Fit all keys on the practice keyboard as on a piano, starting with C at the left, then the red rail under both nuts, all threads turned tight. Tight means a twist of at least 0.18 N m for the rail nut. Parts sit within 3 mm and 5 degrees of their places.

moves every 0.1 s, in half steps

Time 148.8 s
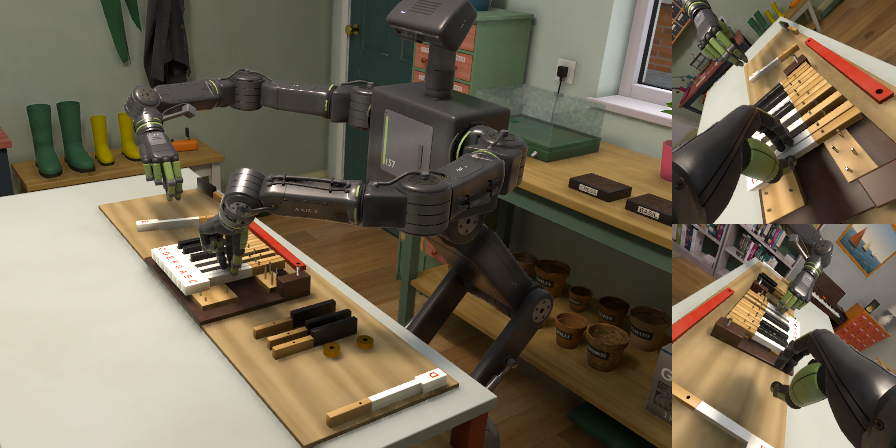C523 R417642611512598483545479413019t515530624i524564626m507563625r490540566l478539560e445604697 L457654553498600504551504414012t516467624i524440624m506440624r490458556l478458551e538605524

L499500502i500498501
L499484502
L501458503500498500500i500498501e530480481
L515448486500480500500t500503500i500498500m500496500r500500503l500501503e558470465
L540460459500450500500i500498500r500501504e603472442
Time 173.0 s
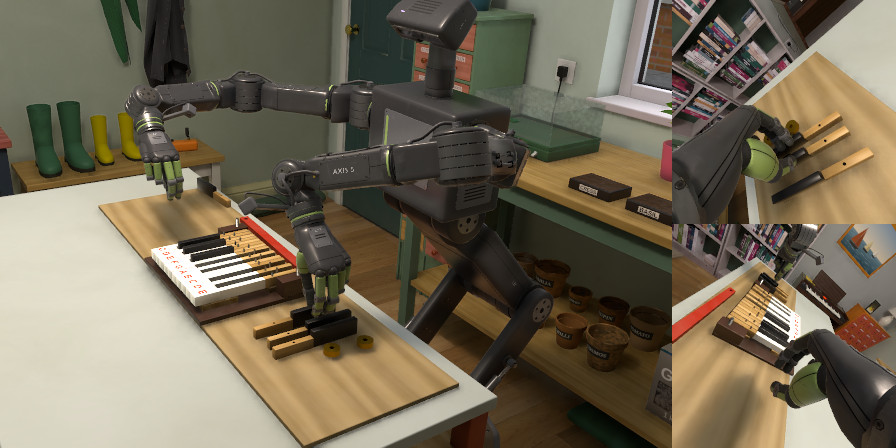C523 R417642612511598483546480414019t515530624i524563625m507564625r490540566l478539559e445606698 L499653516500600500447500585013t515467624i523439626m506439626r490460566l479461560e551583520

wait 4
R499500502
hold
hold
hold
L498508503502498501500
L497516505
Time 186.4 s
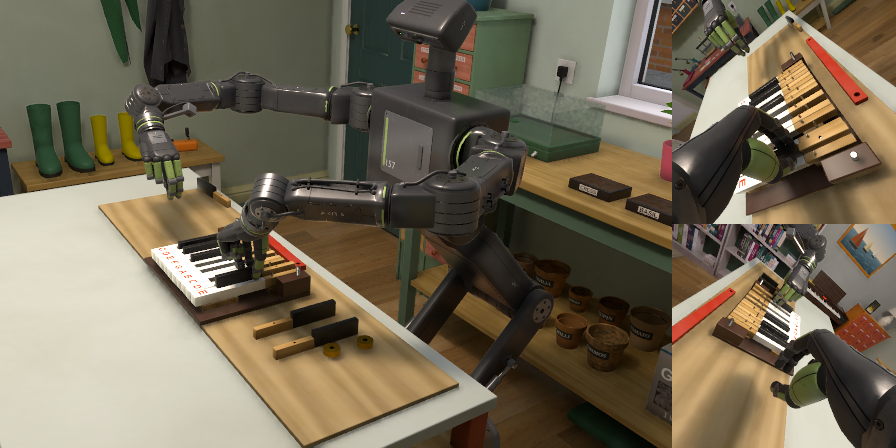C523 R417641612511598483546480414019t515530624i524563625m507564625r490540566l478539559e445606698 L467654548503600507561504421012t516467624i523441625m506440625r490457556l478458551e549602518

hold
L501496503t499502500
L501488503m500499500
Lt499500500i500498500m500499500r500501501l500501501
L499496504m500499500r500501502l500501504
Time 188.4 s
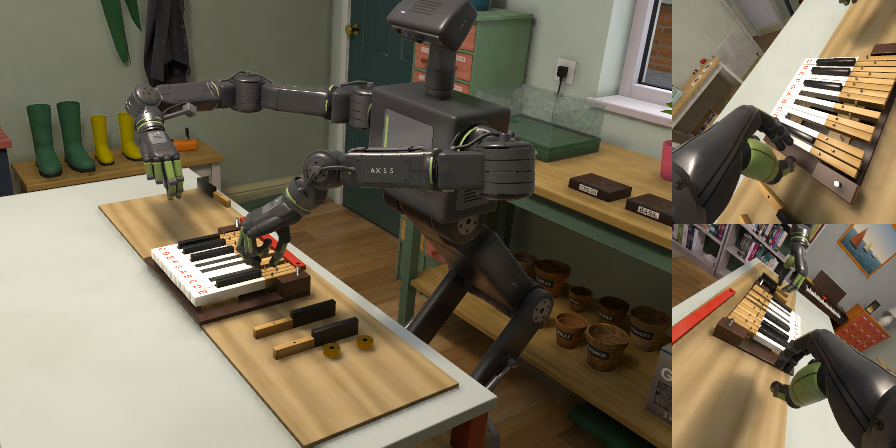C523 R417641612511598483546480414019t515530624i524563625m507564625r490540566l478539559e445606698 L475645541498600508600502504015t515468624i523439625m506439625r490460566l478461559e567584514

L520502485501424498500
L520500485499424497500
L518500484501424496500e514490500
L518500484501424496500e508486503
L518502484501426496500e502488504
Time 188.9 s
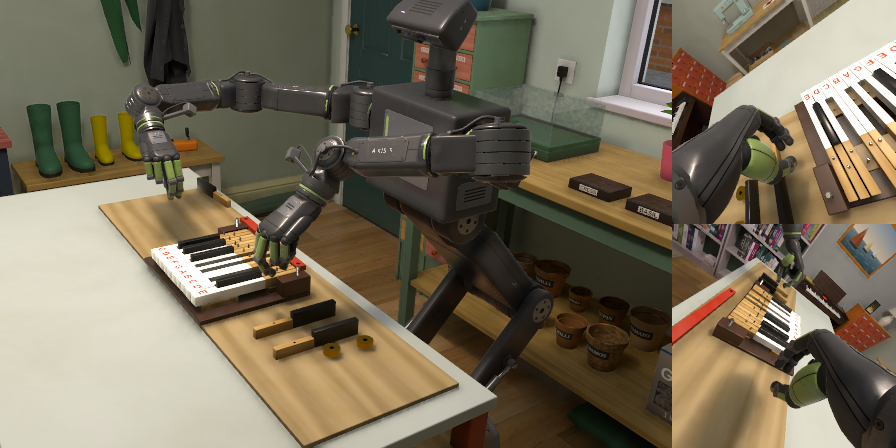C523 R417641612511598483546480414019t515530624i524563625m507564625r490540566l478539559e445606698 L480645536495600507578500562015t515468624i523439625m506439625r490460566l478461559e564579517

L518502484501426496500e498492503
L518500484501424496500e495496504
L518500484499424494500e492498504
L518500484500426493500e491502503
L518502484500426493500e493504500
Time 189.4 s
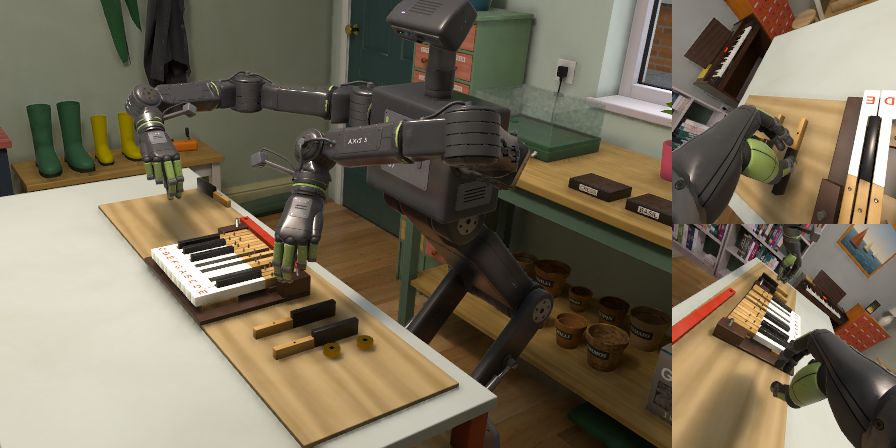C523 R417641612511598483546480414019t515530624i524563625m507564625r490540566l478539559e445606698 L486645530496600503513497599015t515468624i523439625m506439625r490460566l478461559e553575523

L518502484499426494500e497508498
L518504484499426494500e498512496
L517516485499432494500e498520492
L513530487499442494500e502526487
L510542492499462497500e511530481
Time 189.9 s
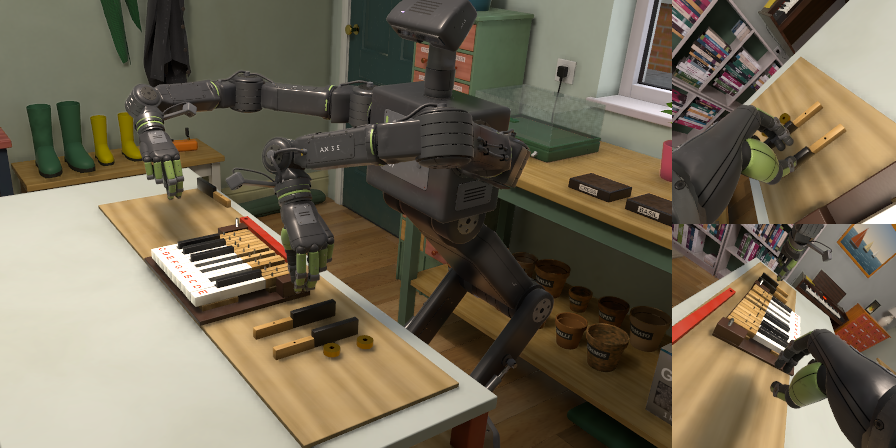C523 R417641612511598483546480414019t515530624i524563625m507564625r490540566l478539559e445606698 L491647525500600501455499590015t515468624i523439625m506439625r490460566l478461559e544578526

L504542498498484499500e517526478
L501526503
L499510502500500500500
hold
hold
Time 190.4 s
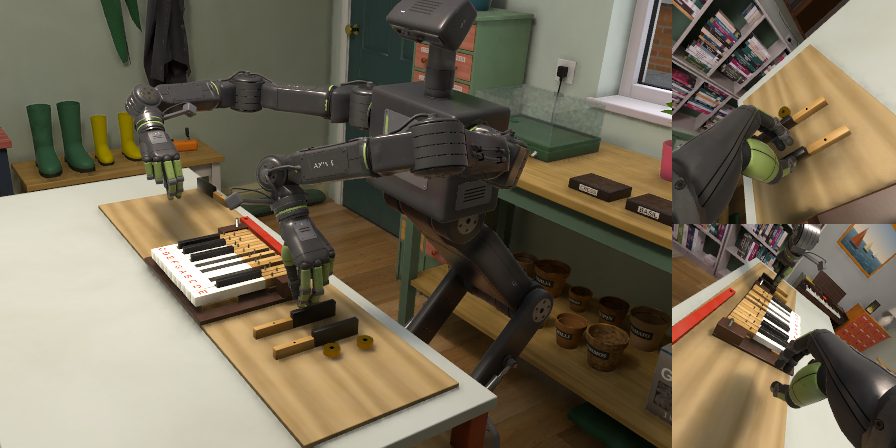C523 R417641612511598483546480414019t515530624i524563625m507564625r490540566l478539559e445606698 L492654524501600501445499583015t515468624i523439625m506439625r490460566l478461559e542582526

L498500503
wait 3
L499506504
L499512504
L501518503
L501522503
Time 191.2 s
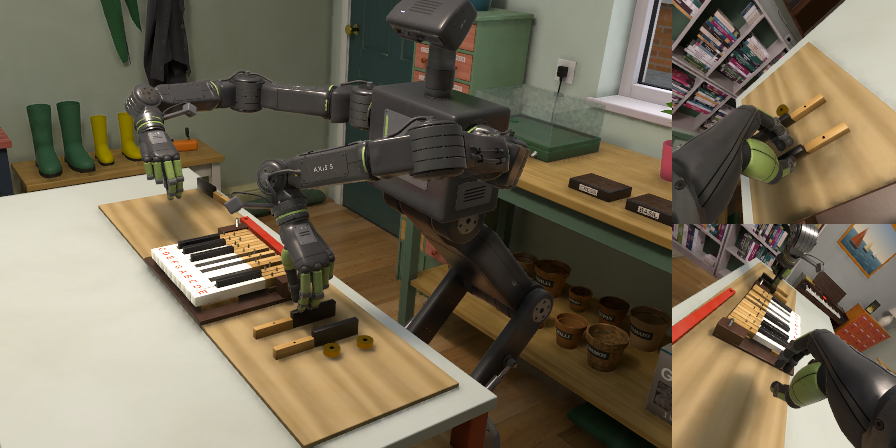C523 R417641612511598483546480414019t515530624i524563625m507564625r490540566l478539559e445606698 L492656525500600501445499583015t515468624i523439625m506439625r490460566l478461559e541583526

L501522503
L499516502
L499508502
hold
Lt500497500i500504500m500504500
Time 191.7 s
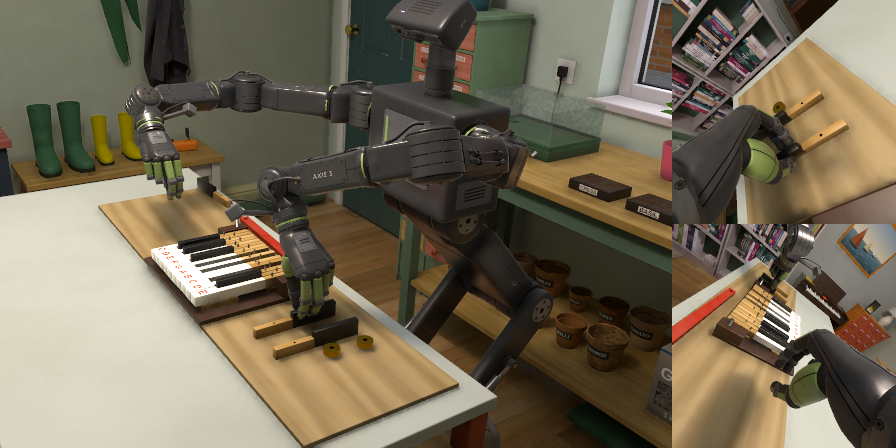C523 R417641612511598483546480414019t515530624i524563625m507564625r490540566l478539559e445606698 L492660525500600501445499583015t515468624i523439625m506439625r490460566l478461559e541585525

L498500503498500499500
Lt500497501i500505500m500505500
L499502502t500502500i500505500m499500500
Lt500496499i500502499m500501499
L501502503t501490496i499503498m500503498r500500497l501499498
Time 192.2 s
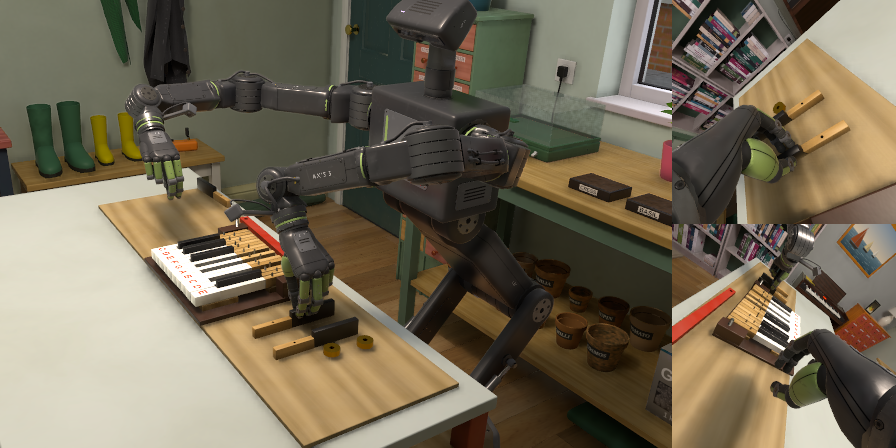C523 R417641612511598483546480414019t515530624i524563625m507564625r490540566l478539559e445606698 L492660525501600501445500583010t515468624i524443626m506442625r490460566l478461559e541585526

Lt502484495i499504497m500506497
Lt502487496i499505498r500500497l501499497
Li499506498r500500497
Li499507498r500500497l500500498
Lr500500497l500500498
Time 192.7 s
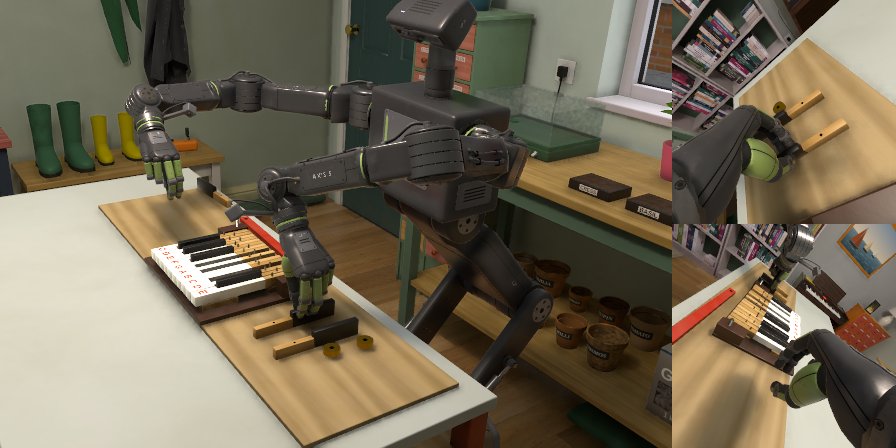C523 R417641612511598483546480414019t515530624i524563625m507564625r490540566l478539559e445606698 L492660525501600501445500583008t516465624i524442625m506442625r490460561l479460555e541585526

Lr500500497l500500498
hold
L499496502r500499497l500499498
L499472502
L497444505499504502500
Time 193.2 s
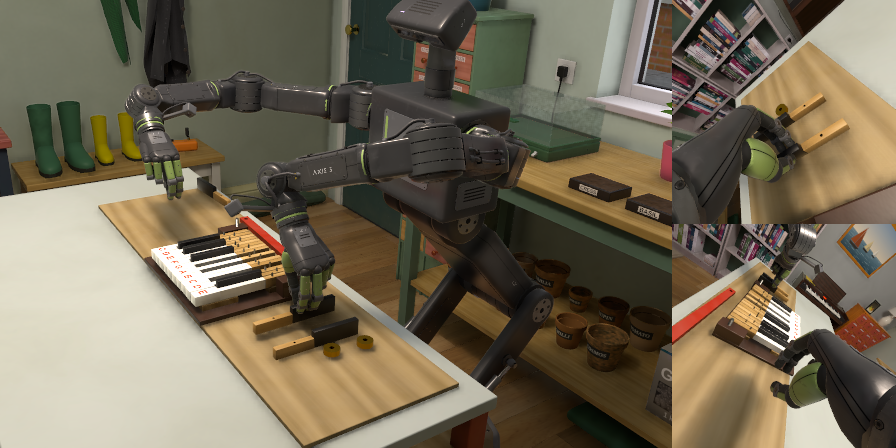C523 R417641612511598483546480414019t515530624i524563625m507564625r490540566l478539559e445606698 L492657524501600500445500583008t516465624i524443625m506442625r490459557l479459552e541584526

L488414514500520500500r499499499l500499499e548454489
L481404524500540500500e551446493
L473434532500560500500e552462487
L467476538500574500500r500498499e549486478
L466498540501578498500e549500471
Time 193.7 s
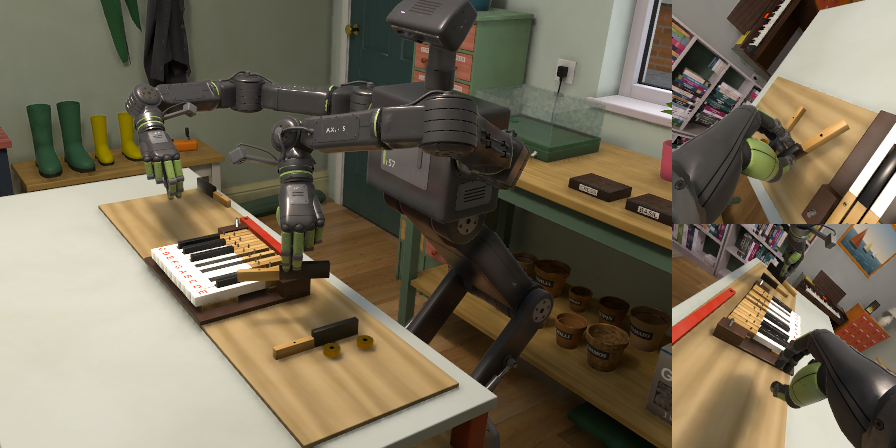C523 R417641612511598483546479414019t515530624i524563625m507564625r490540566l478539559e445606698 L487640531501600501484500599008t516465624i524443625m506442625r490458556l478458551e546573528

L464500538502580501500e554504467
L466502540502580501500e558508465
L466502540500580500500e559512463
L466500540499578502500e560518461
L466500540501578503500e560522461
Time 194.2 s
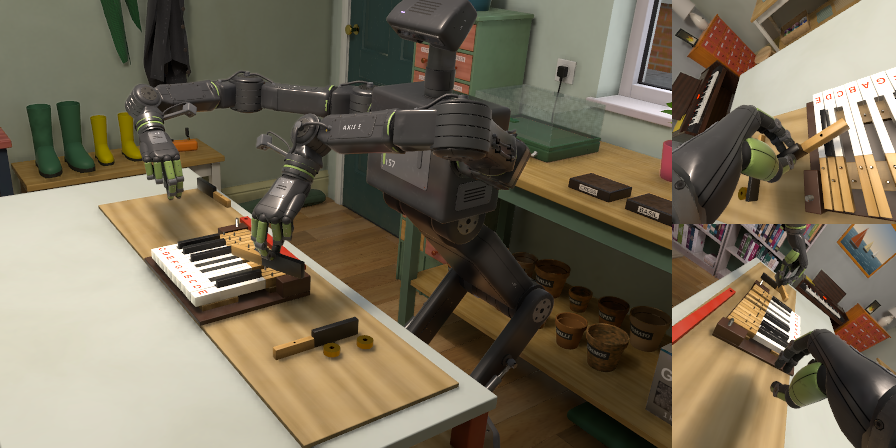C523 R417641612511598483546480414019t515530624i524563625m507564625r490540566l478539559e445606698 L478640541501600501555499583008t516465624i524443625m506442625r490457556l478458551e550573525

L467502538502578501500e559526460
L466502540502580501500e555530462
L466502540502580501500e551532465
L467502538502578501500e541536468
L465500537501578503500e535538470
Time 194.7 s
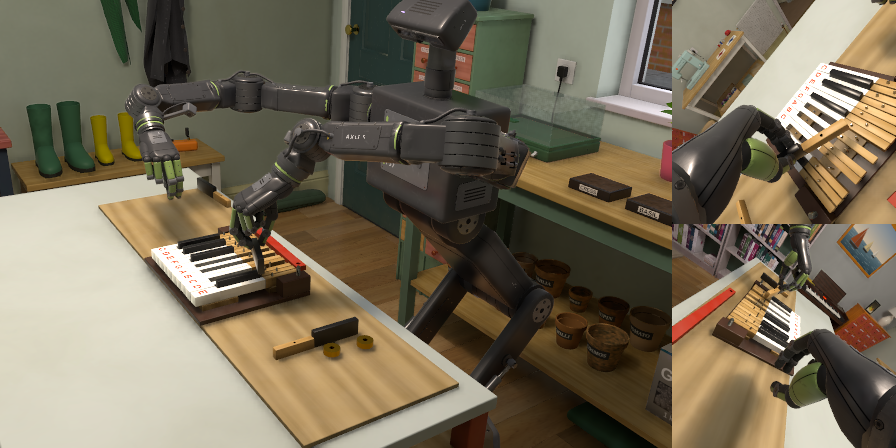C523 R417641612511598483546480414019t515530624i524563625m507564625r490540566l478539559e445606698 L468640552501600501599499517008t516465624i524443625m506442625r490457556l478458551e553578521

L465502537501578503500e521542476
L466502540502580501500e512548479
L466502540502580501500e500556483
L466504540501580503500e485562490
L466504540501578503500e474562499
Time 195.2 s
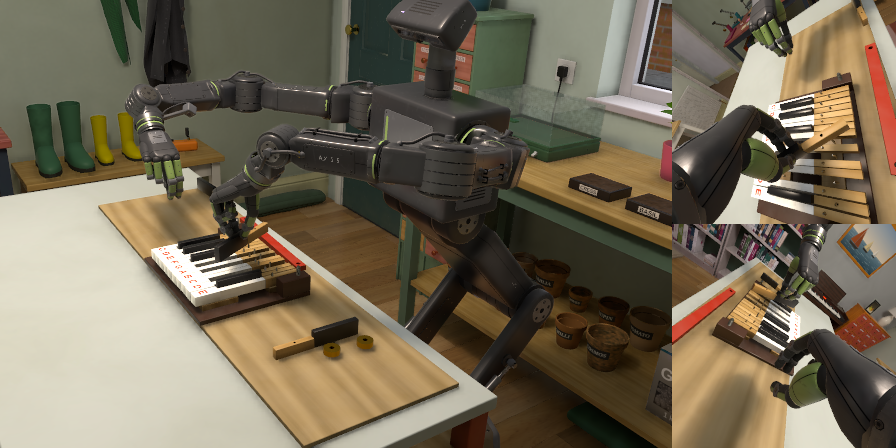C523 R417641612511598483546480414019t515530624i524563625m507564625r490540566l478539559e445606698 L459640562500600502584501446008t516465624i524443625m506442625r490457556l478458551e545589521

L467506538501576503500e471558507
L472510534501568503500
L483524525499544502500
L492536512499522502500
L498526503
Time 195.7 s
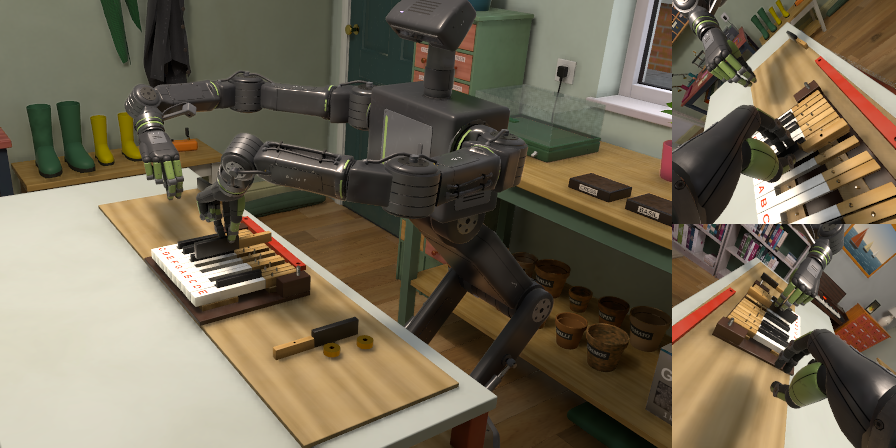C523 R417641612511598483546480414019t515530624i524563625m507564625r490540566l478539559e445606698 L454645568500600502554502416008t516465624i524443625m506442625r490457556l478458551e533600528

hold
L501502503
hold
hold
hold
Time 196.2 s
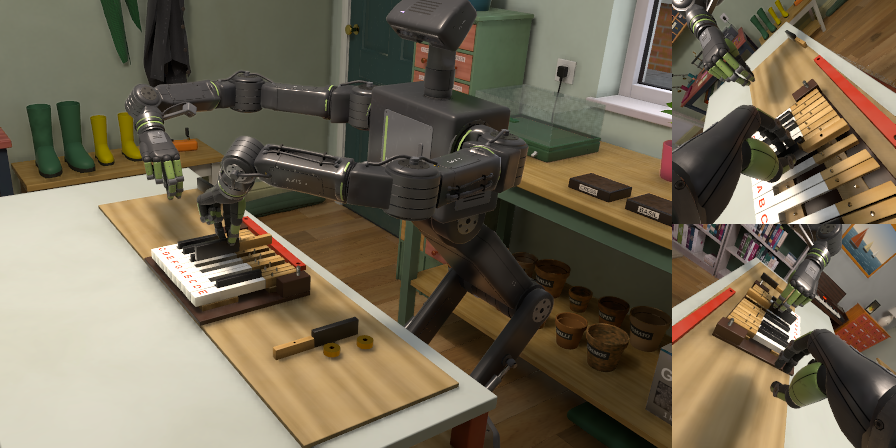C523 R417641612511598483546480414019t515530624i524563625m507564625r490540566l478539559e445606698 L454646568499600502554502416008t516465624i524443625m506442625r490457556l478458551e533601528

L499504502499500502500
L501506503
L501508503499502502500
L501508503
L499508502
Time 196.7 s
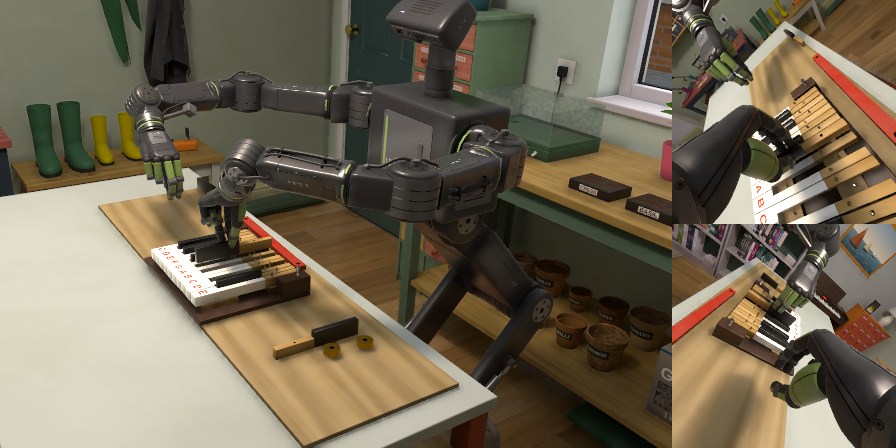C523 R417641612511598483546480414019t515530624i524563625m507564625r490540566l478539559e445606698 L454647568498600502554502416008t516465624i524443625m506442625r490457556l478458551e534601527

L497508501
L498508503
L499508504
hold
hold
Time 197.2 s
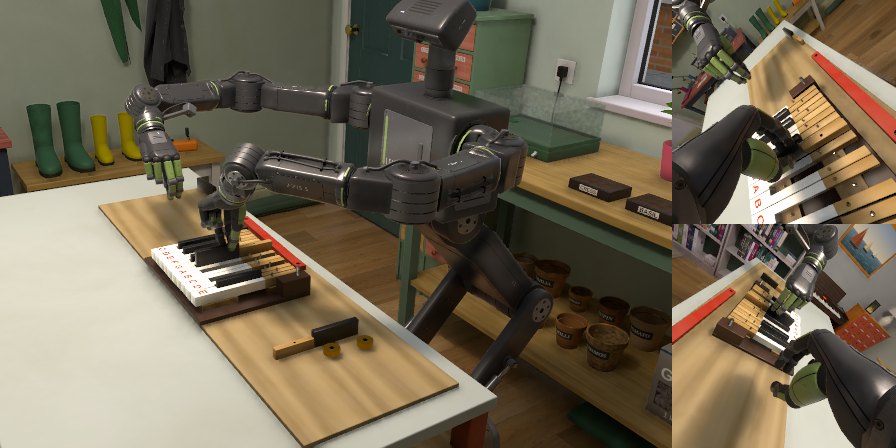C523 R417641612511598483546480414019t515530624i524563625m507564625r490540566l478539559e445606698 L454649568498600502554502416008t516465624i524443625m506442625r490457556l478458551e534602527

hold
L501506503500498500500
L501510503
L501514503
L501514503
L501514503
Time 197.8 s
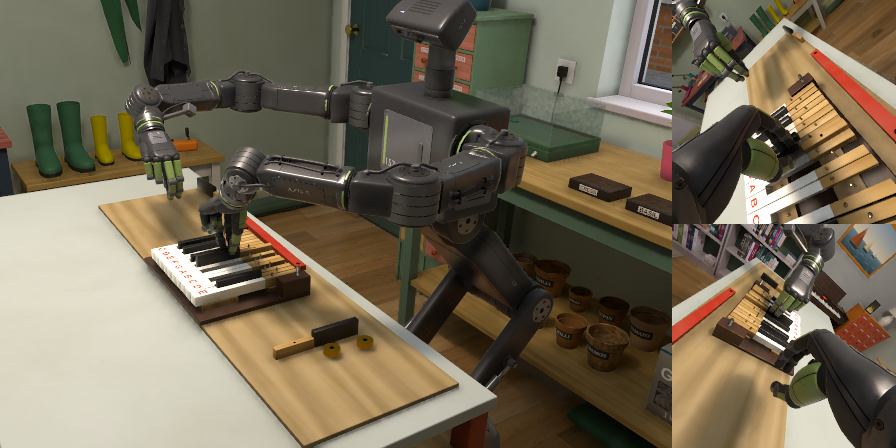C523 R417641612511598483546480414019t515530624i524563625m507564625r490540566l478539559e445606698 L455651568498600502554503416008t516465624i524443625m506442625r490457556l478458551e534603527

L499512502
L498508503
hold
hold
hold
Lt500494498i499503499m500503499
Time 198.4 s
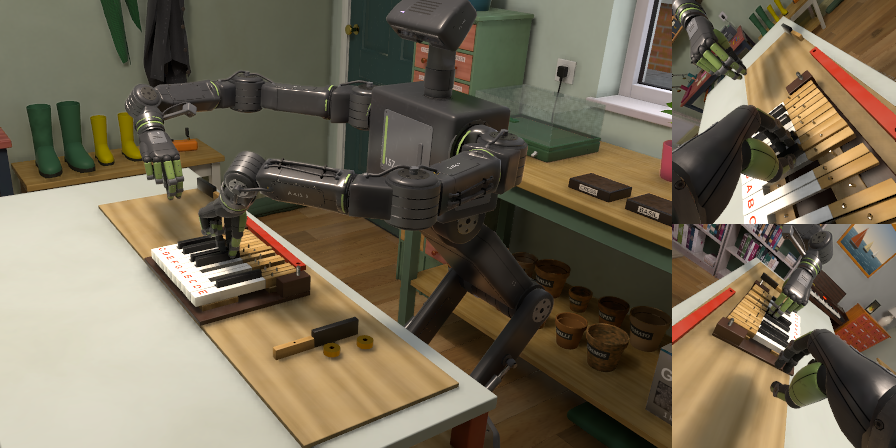C523 R417641612511598483546480414019t515530624i524563625m507564625r490540566l478539559e445606698 L454653568498600502554503416008t516465624i524443625m506442625r490457556l478458551e534604527

Lt501500500i500501500m500501500
Lt500502500i500498500m500498500
Lt500502500i500497500m500497500
L501502503
Li500499500
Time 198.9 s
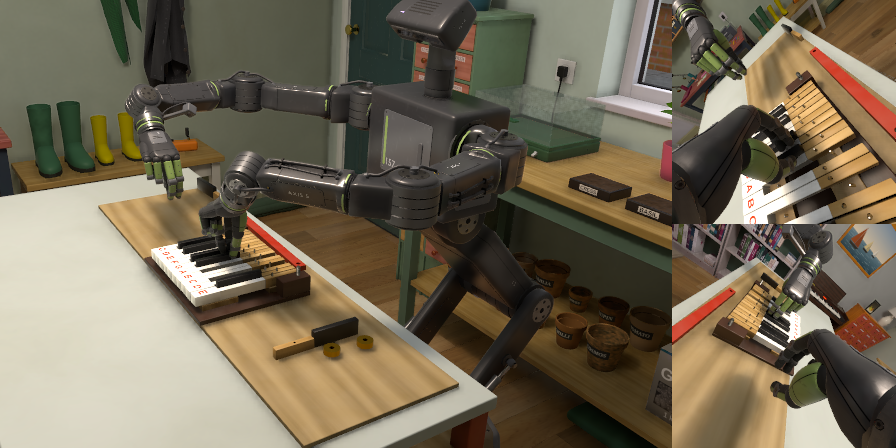C523 R417641612511598483546480414019t515530624i524563625m507564625r490540566l478539559e445606698 L455653568498600502554503416013t516468624i524440625m507440625r490457556l478458551e534604527

L499500502t500499500
hold
L501484503500498500500e533488477
L503460499500492500500t500501500i500499500m500499500r500501501l500501501
L512454486500474500500t500503500i500496500m500497500r500502504
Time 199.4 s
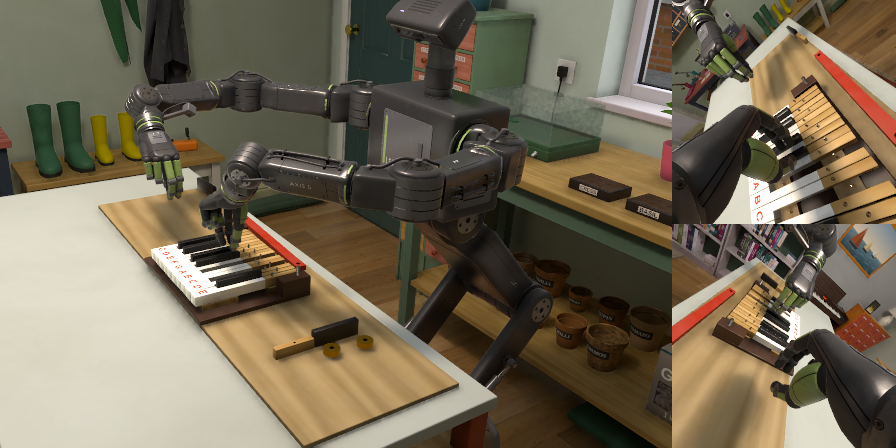C523 R417641612511598483546480414019t515530624i524563625m507564625r490540566l478539559e445606698 L455647567498600502558503419014t516467624i524439625m507439625r490458557l478459552e535601526

L527474468500448500500t499504500m500497500r500501503l501502505
L538490455500430500500r500501506l500500504
L540498455500426500500m500499500l500501503e606458451
L539500457502424501500r500500504l500500502e597456465
L538500458502422501500r500500502
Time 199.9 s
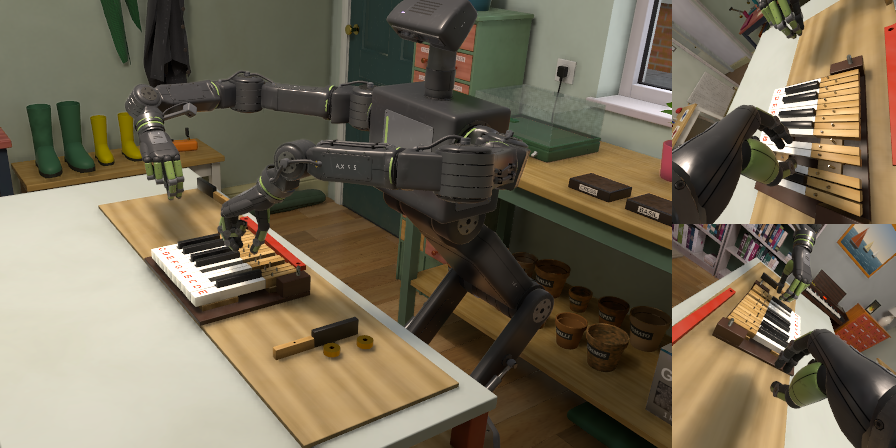C523 R417641612511598483546480414019t515530624i524563625m507564625r490540566l478539559e445606698 L465645554497600500596503471020t515471624i524436625m507436625r490459564l478460557e552589518

L538500458503424499500t500499500i500501500m500501500r500501503l501501503
L538502456503424499500t501494499i499503499m499503499r500501501l501500501
L539502454501424498500t500499500i500501500m499500500r500500501l501500502
L538500455501422498500t500495499i500503499m500502499r500500499l501500500
L538502455501422498500t500501500i500499500m500499500r500500501l500500501e544494489
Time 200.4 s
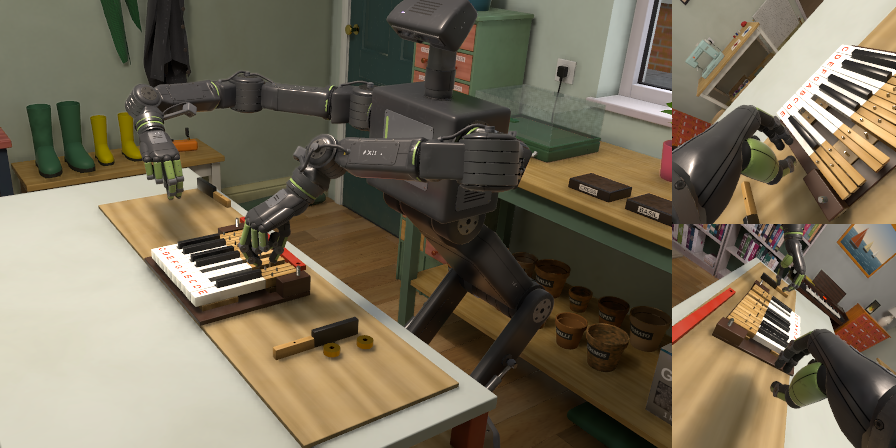C523 R417641612511598483546480414019t515530624i524563625m507564625r490540566l478539559e445606698 L476645542497600499592503540014t515467623i524438625m506438624r490460565l479461559e561583516

L538500455501422498500t500496499i500502499m500502499r500500499l500500499e538494490
L538500455501424498500t501491498i499504499m500504499r500500497l500500497e533498491
L539502454501424498500t501490497m500505499e530500491
L539502454501422498500i499503499m500504499r500500497e528502490
L538500455501422498500t499506502i501496501m500497501r500500503l500500503e523506491
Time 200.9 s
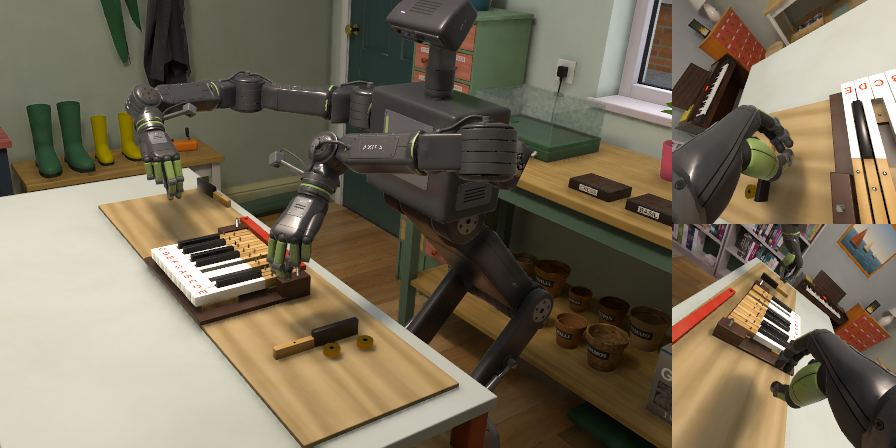C523 R417641612511598483546480414019t515530624i524563625m507564625r490540566l478539559e445606698 L487644528498600499543502590000t516457620i522442623m506443623r490460562l479461556e560580518

L538502455502422497500t499511504i501496502m500496502r500500502e521508490
L539502454502424497500m500496502r500500502l500500502e521508490
L539502454501424498500r500500502l500500501e525508488
L539502454501424498500
L537510457503426499500r500500501
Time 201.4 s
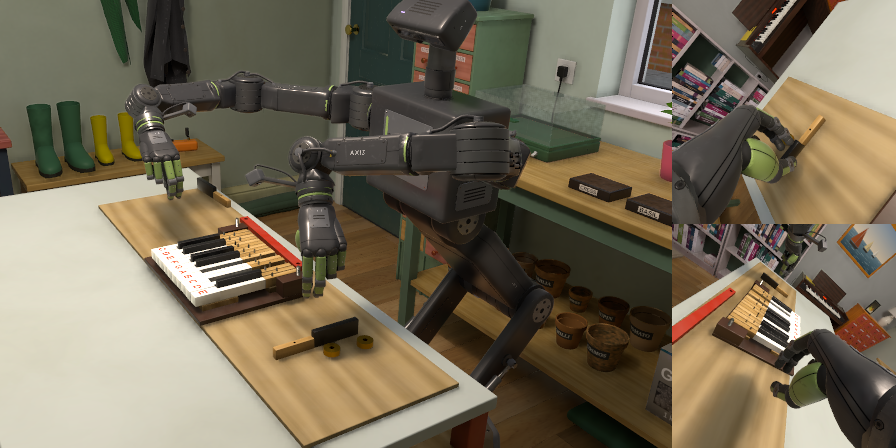C523 R417641612511598483546480414019t515530624i524563625m507564625r490540566l478539559e445606698 L497645515500600500474500596015t515468624i524438625m506438625r490460566l478461560e557580519

L534524460503432499500
L525536471501450498500
L512542486499474497500
L504534498
L501518503500498500500
